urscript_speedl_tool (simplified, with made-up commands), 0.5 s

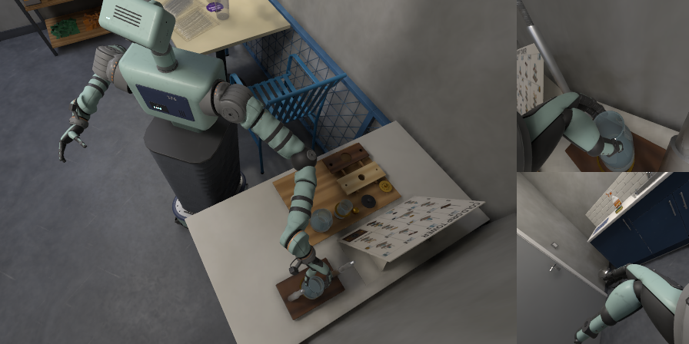R -681 918 573, 48 10 -87, -85 28 -44, 81, tips 13 -10 103, 18 89 104, 3 90 105. L 221 992 115, -4 85 -52, -100 0 8, 43, tips 13 -9 105, 18 -65 105, 4 -64 105. Base. Camera 1115, 2 88 48, 100 -3 0

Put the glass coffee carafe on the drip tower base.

right: speedl(in_tool([0.000, 0.000, 0.000, 0.00, 0.00, 0.00]), a=5)
right: rq_move(0)
right: set_thumb([0.000, 0.000, 0.000])
right: set_index([0.000, 0.000, 0.000])
right: set_middle([0.000, 0.000, 0.000])
left: speedl(in_tool([-0.002, 0.001, -0.003, 0.00, 0.00, 0.00]), a=5)
left: rq_move(165)
left: set_thumb([0.000, 0.000, 0.000])
left: set_index([0.000, 0.000, 0.000])
left: set_middle([0.000, 0.000, 0.000])
set_base([0.000, 0.000, 0.000])
